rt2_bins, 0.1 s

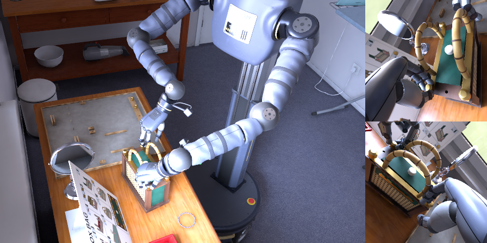R 503 -41 161, 1 0 -100, 99 -10 1, 27, tips 15 29 124, 24 64 125, 8 77 129, -10 40 66, -21 40 60. L 651 97 146, 0 0 -100, -39 92 0, 7, tips 15 -35 124, 24 -58 126, 5 -56 125, -10 -43 56, -22 -42 51. Base. Camera 1247 684 1202, -58 -46 -67, -68 73 9

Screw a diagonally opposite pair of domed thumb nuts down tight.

0 128 128 129 128 128 128 194 128 128 128 128 128 128 128 124 127 128 128 128 128 128 128 128 128 128 128 128 128 255 128 128 128 128 128 128 128 127 129 128 128 128 128 128 128 128 128 128
